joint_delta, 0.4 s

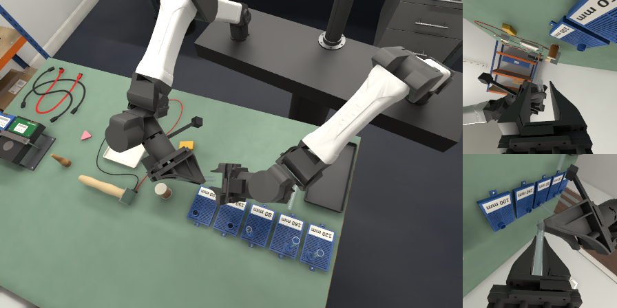R joints 8 50 62 25 44 26, 602 -90 136, 38 77 -51, -21 61 77, 13. L joints 23 53 71 -11 43 6, 582 -63 121, 28 -92 -26, 85 37 -38, 38. Camera 711 137 731, -31 -30 -90, -51 85 -10

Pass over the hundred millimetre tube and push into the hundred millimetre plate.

R509500450536546478495 L476448562528497488495
